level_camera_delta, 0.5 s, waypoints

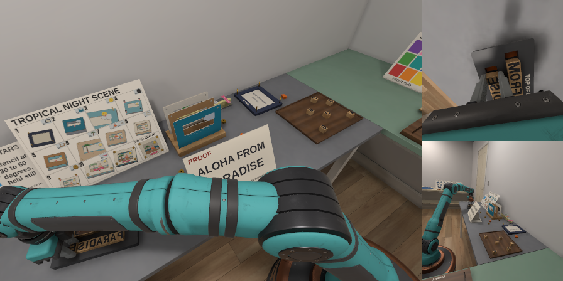R -427 597 166, 1 100 -4, -26 4 96, 24. Base. Camera 632, -4 73 68, 100 6 0

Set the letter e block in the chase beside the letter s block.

R502503498505500501515 B500500500
